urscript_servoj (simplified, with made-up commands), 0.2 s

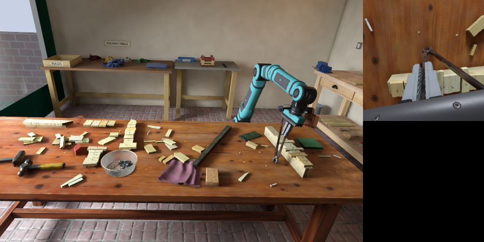R joints -2 21 71 -9 92 -103, 859 -9 980, -6 -16 -99, -96 -25 10, 7. Base. Camera 1915 -575 1543, -90 1 -44, 0 100 4
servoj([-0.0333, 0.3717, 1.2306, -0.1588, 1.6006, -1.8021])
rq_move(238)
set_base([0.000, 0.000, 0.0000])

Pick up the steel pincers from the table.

servoj([-0.0324, 0.3865, 1.1240, -0.1662, 1.6987, -1.8149])
rq_move(255)
set_base([0.000, 0.000, -0.0001])
